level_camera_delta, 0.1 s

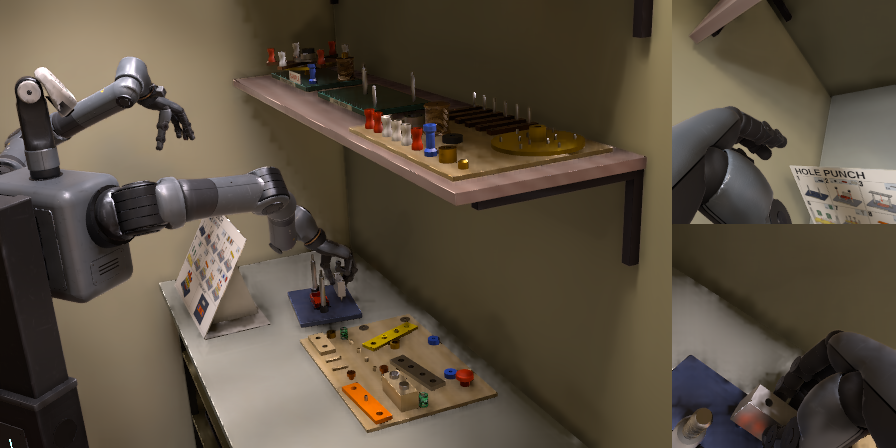R -56 880 2057, 0 100 2, 97 0 23, 16, tips 17 29 123, 25 61 125, 6 62 124, -14 43 56. L -471 464 2106, 0 100 0, -49 0 -87, 96, tips 17 13 122, 29 -106 123, 6 -107 125, -18 -107 121. Base. Camera 1779, -2 33 94, 100 7 0

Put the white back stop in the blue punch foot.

R500506500500500500485t501509498i500494498m500496499r500500500 L500500500 B500500500
